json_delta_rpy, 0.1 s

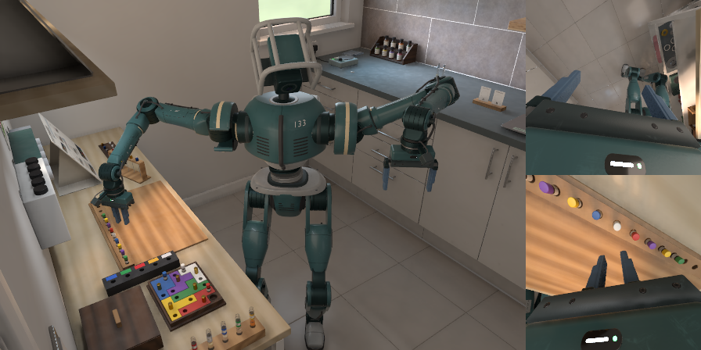R 223 -597 85, 0 0 -100, -18 -98 0, 26. L 345 380 355, 0 0 -100, 0 -100 0, 110. Base. Camera 1408 141 1013, -85 -14 -51, -14 99 -4

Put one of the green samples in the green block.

{"right": {"position": {"x": -14.2, "y": -21.7, "z": -0.2}}}
